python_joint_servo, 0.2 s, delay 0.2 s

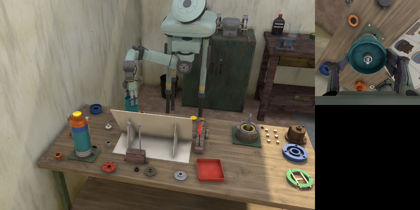R joints 88 103 -80 99 -76 97 -118, 628 -301 191, 0 0 -100, 76 65 0, 91. Torso joints 618. Base. Camera 2136 208 1142, -83 -18 -53, -21 98 0
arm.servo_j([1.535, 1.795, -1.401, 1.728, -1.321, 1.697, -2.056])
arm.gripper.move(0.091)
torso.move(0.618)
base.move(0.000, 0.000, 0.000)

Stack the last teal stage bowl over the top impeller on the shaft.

arm.servo_j([1.533, 1.789, -1.409, 1.730, -1.328, 1.692, -2.055])
arm.gripper.move(0.103)
